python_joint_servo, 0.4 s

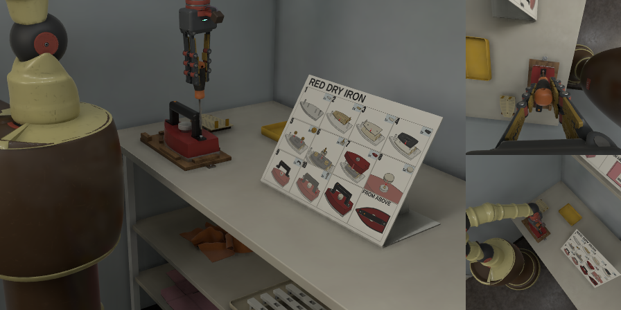R joints 12 -9 32 113 0 44 -102, 437 -87 245, 1 0 -100, -100 0 -1, 30. Torso joints 252. Base. Camera -667 -1412 701, 63 68 -37, 74 -68 1
arm.servo_j([0.213, -0.151, 0.559, 1.965, -0.001, 0.759, -1.785])
arm.gripper.move(0.030)
torso.move(0.252)
base.move(0.000, 0.000, 0.000)

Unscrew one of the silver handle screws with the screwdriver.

arm.servo_j([0.213, -0.141, 0.558, 1.953, -0.003, 0.765, -0.829])
arm.gripper.move(0.022)
